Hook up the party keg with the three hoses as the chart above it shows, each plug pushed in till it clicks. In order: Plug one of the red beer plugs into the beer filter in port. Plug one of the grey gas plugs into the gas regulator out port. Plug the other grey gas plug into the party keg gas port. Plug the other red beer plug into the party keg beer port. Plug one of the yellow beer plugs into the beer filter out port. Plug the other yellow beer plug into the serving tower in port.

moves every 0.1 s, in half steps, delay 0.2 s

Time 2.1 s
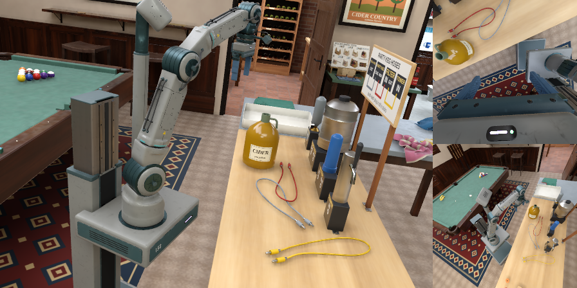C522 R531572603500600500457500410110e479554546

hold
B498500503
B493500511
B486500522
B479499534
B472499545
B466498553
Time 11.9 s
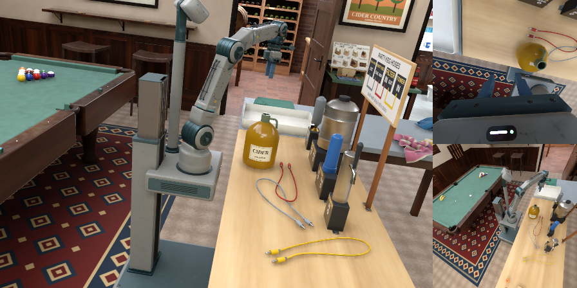C522 R581596712497600499527500404038e524556651

R574574440502462492500
R570576439503460490500
R565580437508458488500
R560582438511456487497
R554584438513456485500
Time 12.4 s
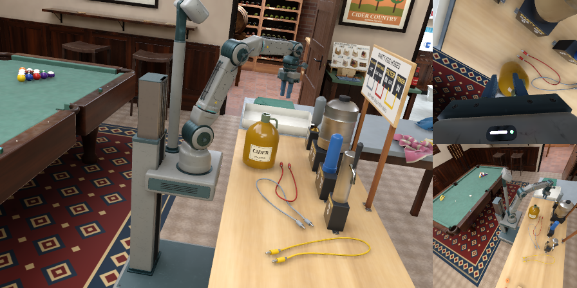C522 R600613698501600501555500417034e527556647

R547590440516456484500
R540594442520456485500
R531594445521456486500
R524596451523458487500
R516594459523462488500
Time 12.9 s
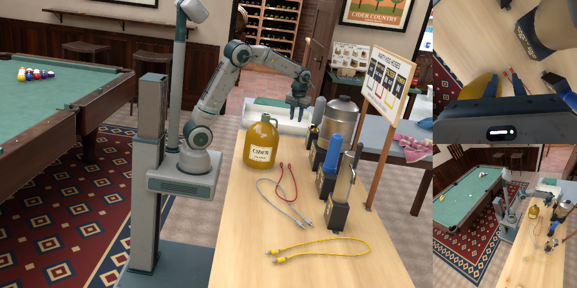C522 R615640680511597520586501449031e531556637

R507590466521468492500
R500584475519472494500
R493574483516478495500
R491566489512482495500e540522475
R489558494509486499500e533522481
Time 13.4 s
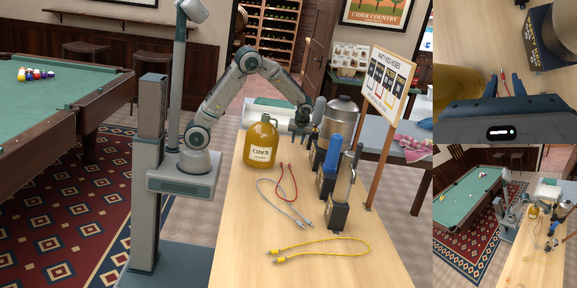C522 R617664671509591541597500478031e543562627

R490552499506492500500e531520483
R489544501504496499500e524516485
R489536503504496499500e521514488
R491530503
R493524502
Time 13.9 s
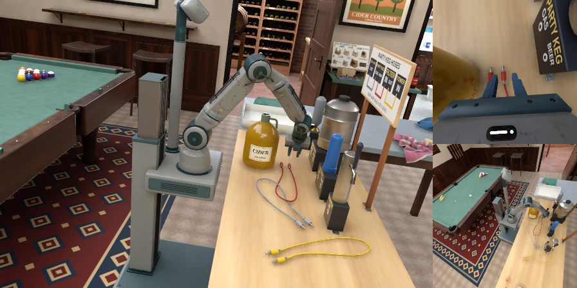C522 R615677670506587548599500486031e550566623

R495514503
hold
hold
hold
hold
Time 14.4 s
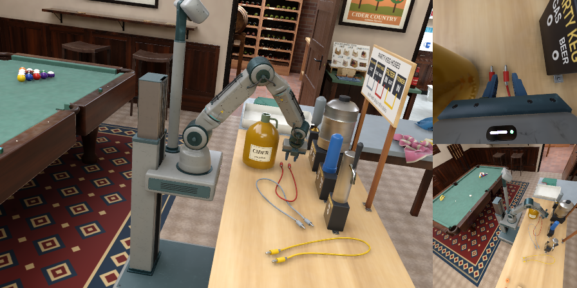C522 R613682671506587549599500487031e552568622

R501512503501502498500
R503526505501504498500
R503538505500504500500
R503542505
R501536504
R500524500
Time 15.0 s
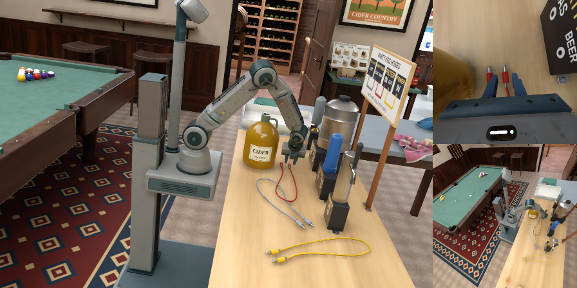C522 R614689672507587549599500485031e557572621

R500510500500502500500
R500502500
hold
R500502500500500500469
hold
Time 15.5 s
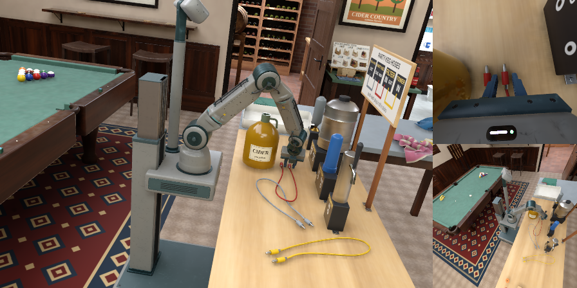C522 R614693672508587549599500484031e559573620

hold
hold
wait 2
R504486493500506500500
R507466484497514501500
R509442467491524501500
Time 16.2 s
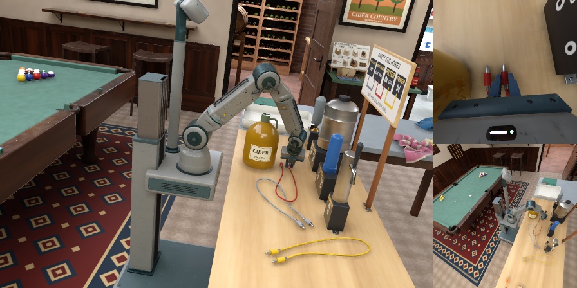C522 R614692672508587549599500484014e558573620

R509428454484534503500
R505424445481540506500
R500426441480540510500
R496434440480540510500
R493442439482540511500
